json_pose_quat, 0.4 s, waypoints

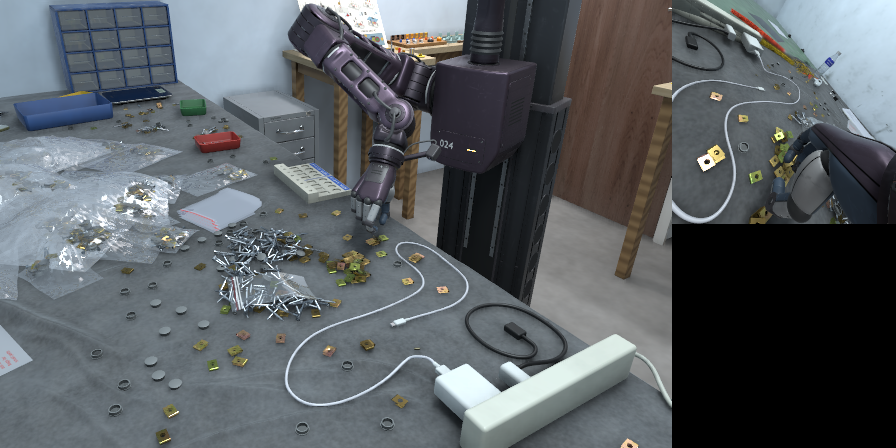R 460 31 51, 0 0 -100, 98 22 0, 12, tips 14 22 91, 14 57 92, 5 36 63, -9 34 56, -18 33 51. Base. Camera 1184 550 512, -68 -58 -45, -65 76 1
{"arm": {"position": [0.460, 0.031, 0.051], "rotation": [0.002, 0.624, 0.782, 0.000], "gripper": 0.012, "thumb": [0.014, 0.022, 0.091], "index": [0.014, 0.057, 0.092], "middle": [0.005, 0.036, 0.063], "ring": [-0.009, 0.034, 0.056], "little": [-0.018, 0.033, 0.051]}, "base": [0.000, 0.000, 0.000]}

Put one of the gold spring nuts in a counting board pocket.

{"arm": {"position": [0.466, 0.039, 0.046], "rotation": [0.001, 0.405, 0.914, -0.001]}}
